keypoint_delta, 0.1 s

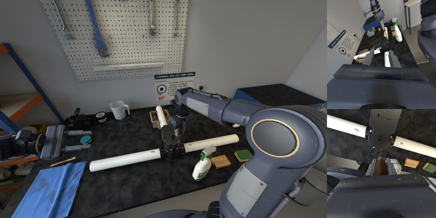R 87 464 407, -1 100 2, 84 0 54, 27. L -301 370 287, 89 30 35, 17 48 -86, 42. Base. Camera 744, 0 60 80, 100 0 0

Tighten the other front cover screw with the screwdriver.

R501505501523501512477501482 L500500500500500501500500501 B500500500
